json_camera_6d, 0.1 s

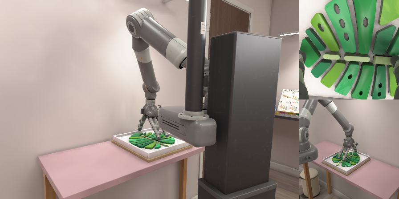R -5 199 1195, -5 99 16, 63 16 -76, 152, tips 0 -93 175, 30 125 156, 0 91 178, -30 125 157. Base. Camera 1259, 1 -99 -12
{"arm": {"position": [-0.005, 0.199, 1.195], "rotation": [0.775, -0.065, 0.628, 0.629, 0.159, -0.761], "gripper": 0.152, "thumb": [0.000, -0.093, 0.175], "index": [0.030, 0.125, 0.156], "middle": [0.000, 0.091, 0.178], "ring": [-0.030, 0.125, 0.157]}, "base": [0.000, 0.000, 0.000]}

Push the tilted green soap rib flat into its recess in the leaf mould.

{"arm": {"position": [-0.007, 0.197, 1.194], "rotation": [0.775, -0.065, 0.628, 0.630, 0.159, -0.760], "gripper": 0.152, "thumb": [0.000, -0.093, 0.175], "index": [0.030, 0.126, 0.156], "middle": [0.000, 0.090, 0.178], "ring": [-0.030, 0.125, 0.157]}, "base": [0.000, 0.000, 0.000]}
